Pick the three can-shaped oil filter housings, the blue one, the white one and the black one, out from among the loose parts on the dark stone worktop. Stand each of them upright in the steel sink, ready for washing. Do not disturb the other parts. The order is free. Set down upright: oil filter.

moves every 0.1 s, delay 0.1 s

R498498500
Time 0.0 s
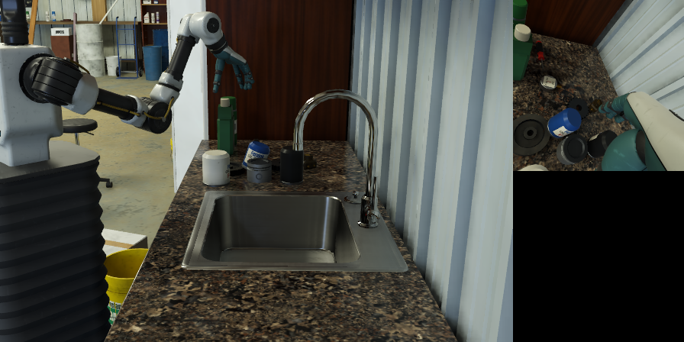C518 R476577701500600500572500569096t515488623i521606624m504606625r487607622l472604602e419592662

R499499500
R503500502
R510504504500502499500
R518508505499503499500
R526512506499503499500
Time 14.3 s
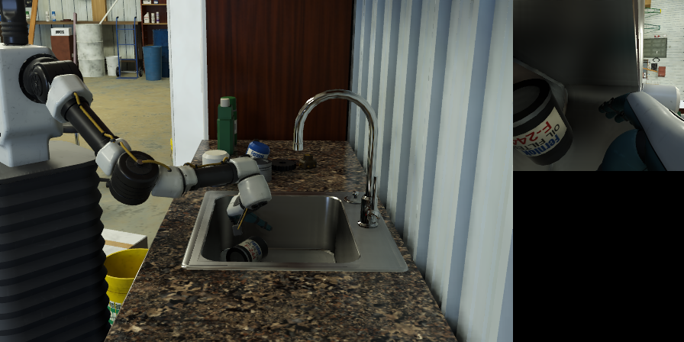C518 R494665632542571557418501557096t515488623i521606624m504606625r487607622l472605602e427607558

R500499500
R501499500
hold
hold
hold
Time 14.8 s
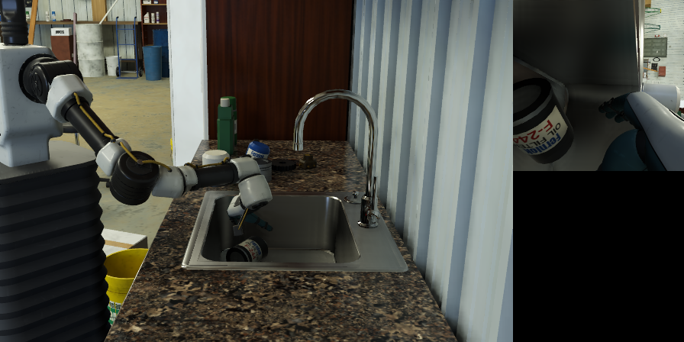C518 R494665631542571557418501558096t515488623i521606624m504606625r487607622l472605602e428607558

R501508500500497500500
R502518500500494500500
R501526501500495500500
R500529500500497500500
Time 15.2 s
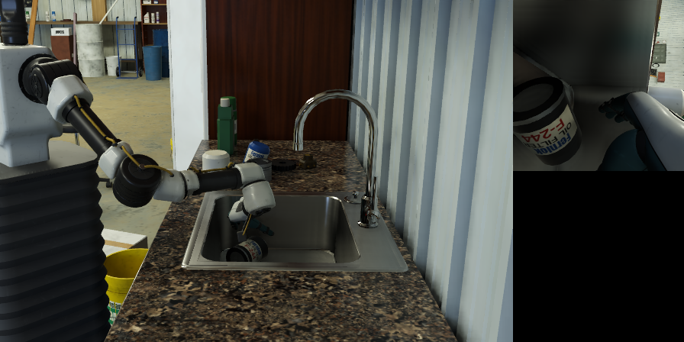C518 R495670631538571560415501553096t515488623i521606624m504606625r487607622l472605602e428610562

R500529500500498500500
R499528500
R498523501
R498517500
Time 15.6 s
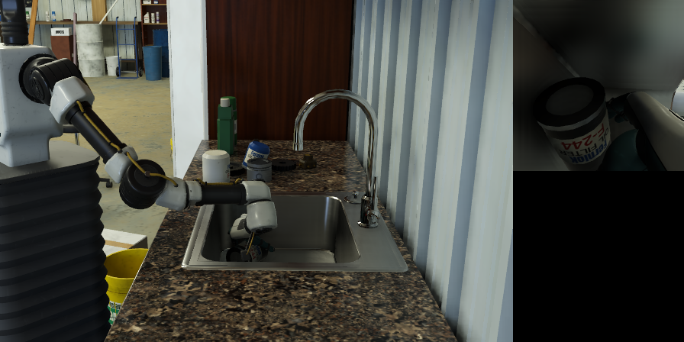C518 R495683631537570561414501551096t515488623i521606624m504606625r487607622l472605602e429616573

R499508500
R499502500
hold
hold
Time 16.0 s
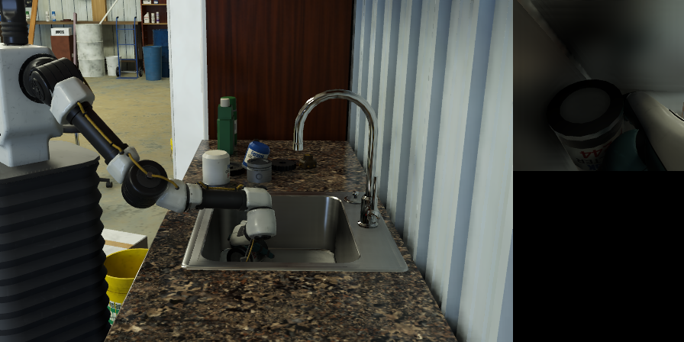C518 R495687631537570561414501551096t515488623i521606624m504606625r487607622l472605602e429617577

hold
Ri500499500
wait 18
Rt501505501i500497501
Rt502504501i500494502
Rt502505501i501493502
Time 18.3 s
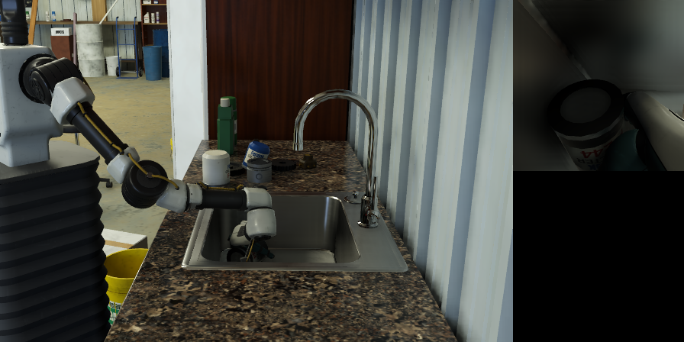C518 R495687631537571561414501551096t515489623i521605624m504606625r487607622l472605602e429617577

Rt502506501i503493502
Rt501506501i503493502
Rt501506501i503493502
Rt501506500i501493501
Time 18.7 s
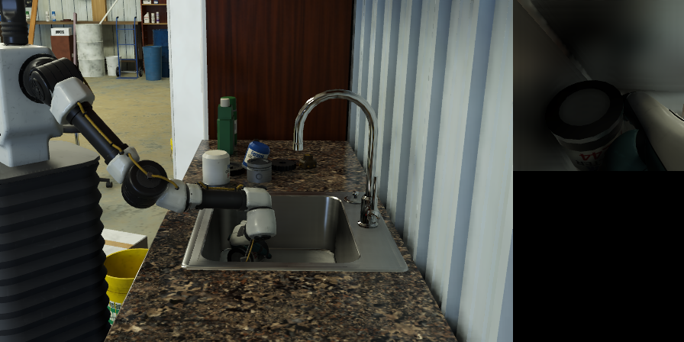C518 R495687632537571561414501551090t517496625i524596627m504606625r487607622l472605602e429617577

Rt501506500
hold
Rt501508500
Rt501510500
Rt501512500
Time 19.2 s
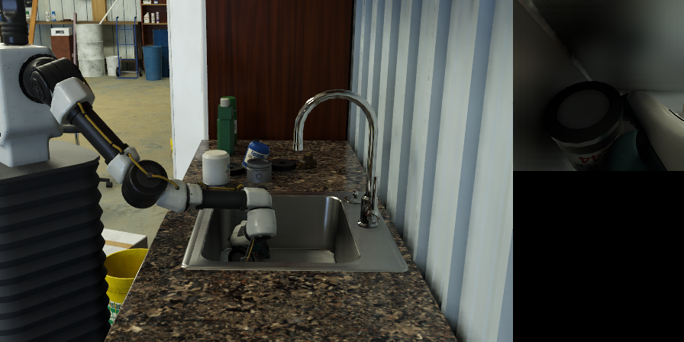C518 R495687631537571560414501551082t518502624i525591627m504606625r487607622l472605602e429617577

Rt499497501i502496501
Rt499499501i502496501
Rt499499501i501497501
Rt499496500i499499500
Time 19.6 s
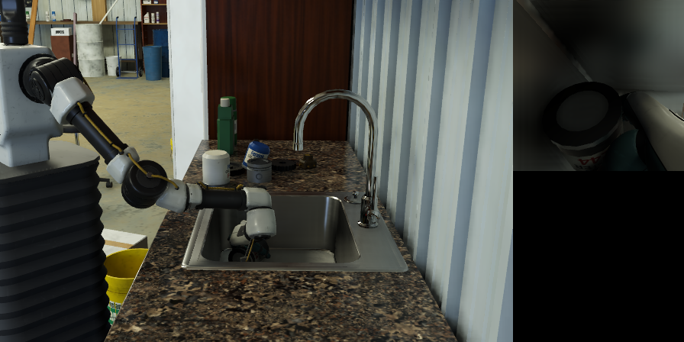C518 R495687631537571560414501551084t517499625i526591628m504606625r487607622l472605602e429617577

Rt499493499i497502499
Rt499489497i497503499
Rt499488496i498504499
Rt500493498i500501500
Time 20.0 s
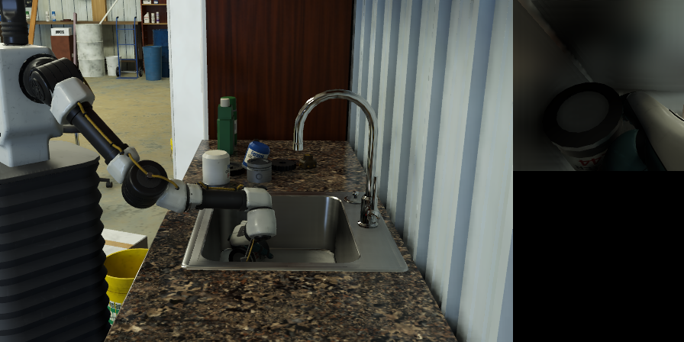C518 R495687631537571560414501551095t515489623i524593627m504606625r487607622l472605602e429617577

Rt501502501i500500499
Rt501507502i499502499
Rt501507502
Rt501505501i499501500
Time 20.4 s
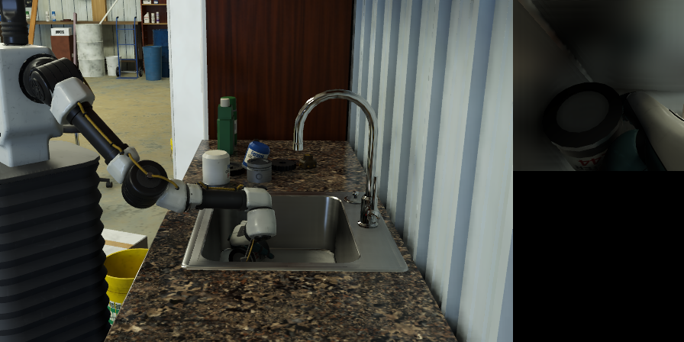C518 R495687631537571561414501551096t516490623i523595626m504606625r487607622l472605602e429617577

hold
R498498501
R498496505t500501500
R498493509
R499494508
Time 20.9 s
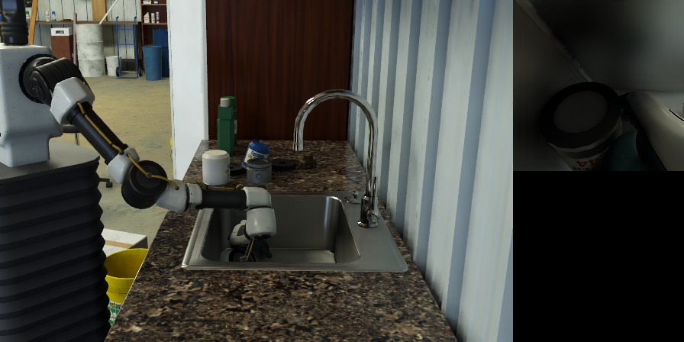C518 R495686633537570561414501551092t517494624i522595626m504606625r487607622l472605602e429617577

hold
Rt499501501
Rt499503501
Ri499501500
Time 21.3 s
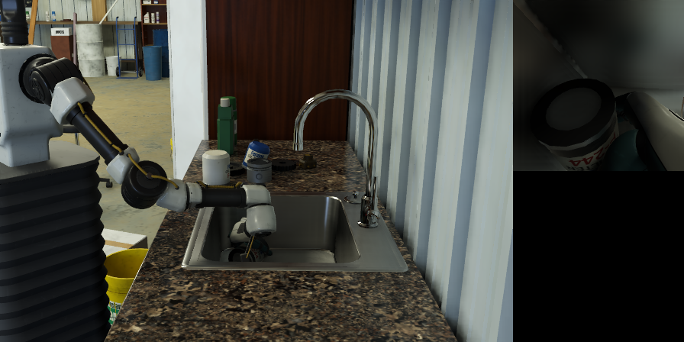C518 R495685634537571560414501551093t516493624i522595626m504606625r487607622l472605602e429617577

Rt500499500i499493501
Rt501502500i501493501
Rt501498499i501493501
Rt501498499i500493501
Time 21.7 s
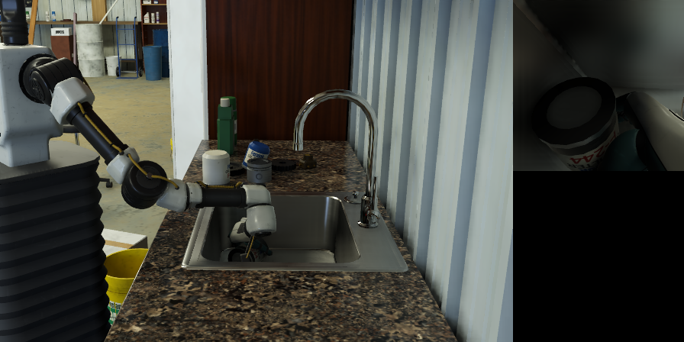C518 R495685634537571560414501551088t516495625i522589627m504606625r487607622l472605602e429617577

Rt501501499i500493500
Rt501504500i500493500
Ri500493500
Rt499505501i499493500
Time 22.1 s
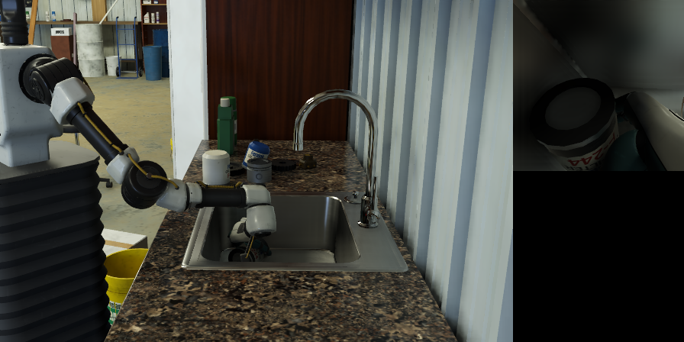C518 R495686634537571561414501551085t517495624i522583628m504606625r487607622l472605602e429617577

Rt499508502
Rt498509502
Rt499510502
Rt499512502
Rt500513501
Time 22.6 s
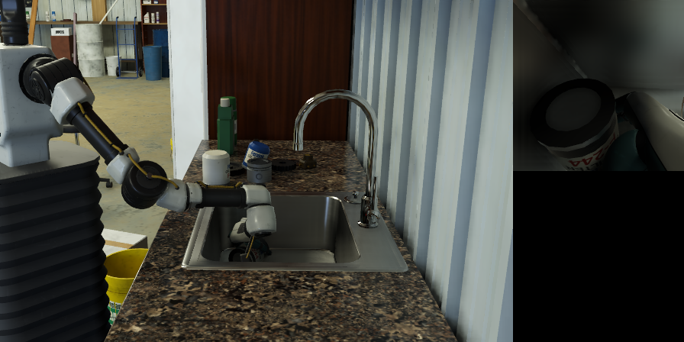C518 R495686634537571560414501551084t515496624i522584628m504606625r487607622l472605602e429617577

hold
R498498501
R497498501
hold
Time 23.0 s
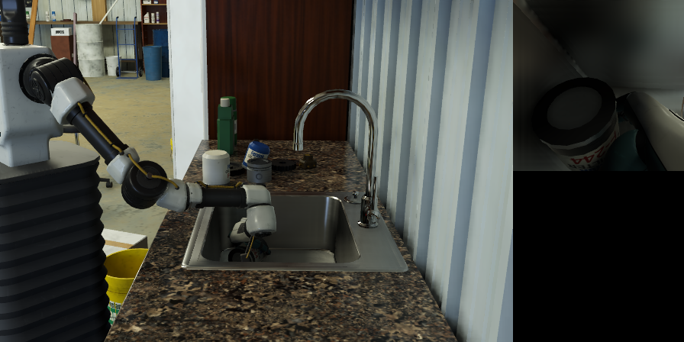C518 R495686634537571560414501551082t515499625i522586628m504606625r487607622l472605602e429617577

hold
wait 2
R499496501
R501493504
R503488507
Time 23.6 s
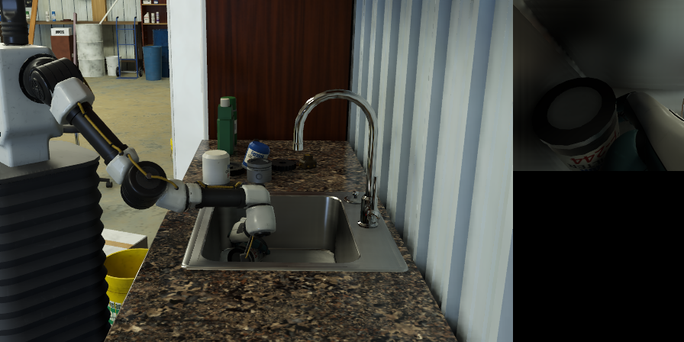C518 R495685634537571561414501551082t515499625i522586628m504606625r487607622l472605602e429618577

R504485510
R504484510
R504483510500499500500
R503484509
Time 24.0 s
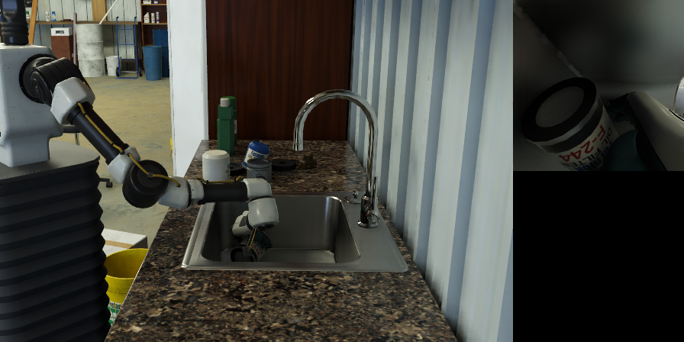C518 R497681638537570561414501551082t515499625i522586628m504606625r487607622l472605602e430617578

R503484509
R503485508
R503486507500499500500
R502488506
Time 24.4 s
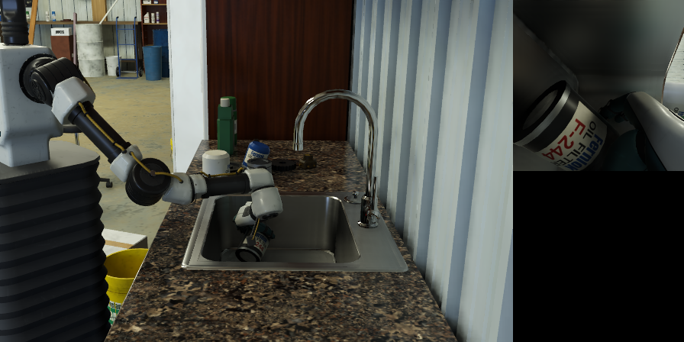C518 R499675641536571561414501550082t515499625i522586628m504606625r487607622l472605602e431616579

R500489503
R497491498
R493493490500499500500
R490494485
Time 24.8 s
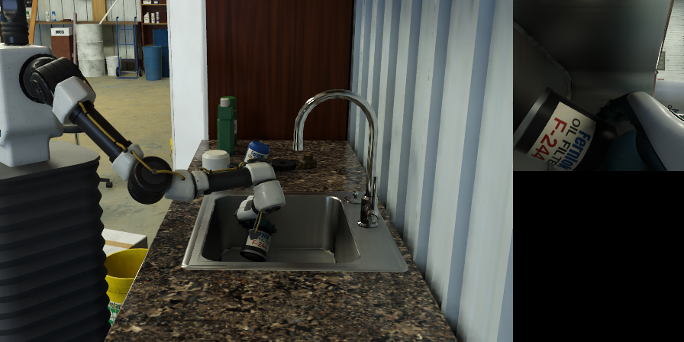C518 R499672642536571561413501550082t515499625i522586628m504606625r487607622l472605602e432615579

R489497482
R489499483
R491501485
R492503486500499501500
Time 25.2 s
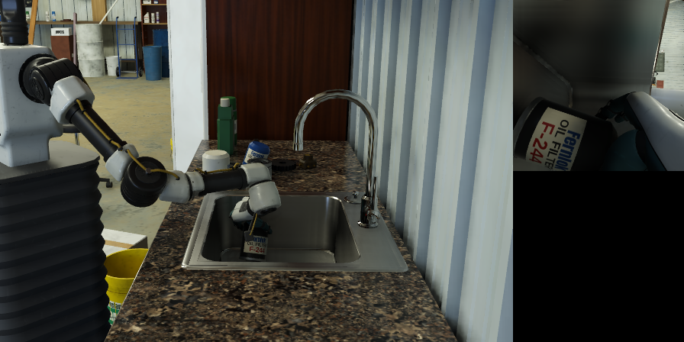C518 R496671636535571562413501549081t514500625i522586627m504606625r487607622l472605602e430613570

R492504488
R493504490
R496503494
hold
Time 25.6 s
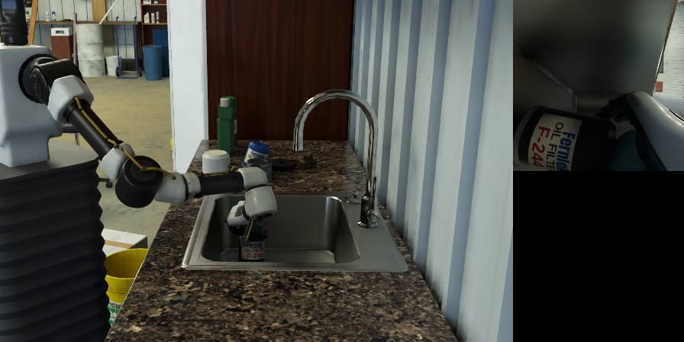C518 R493672630534571562412500548081t513499624i522586627m504606625r487607622l472605602e428611565

hold
hold
R499501496501500503500
R500503490503501505500
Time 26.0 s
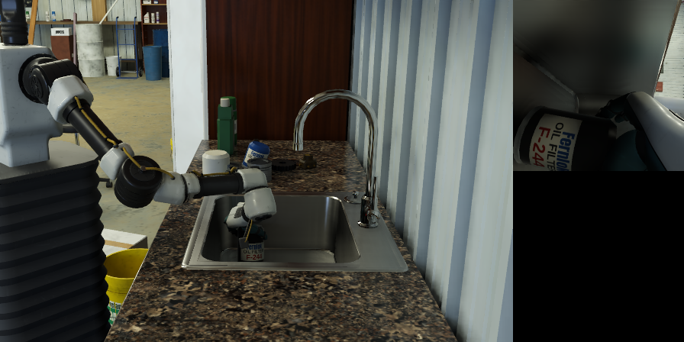C518 R492672630534571562412500548081t513499624i522586627m504606625r487607622l472605602e428611565

R501503488503502506500
R500502491502501505500
R499501496
R499500499
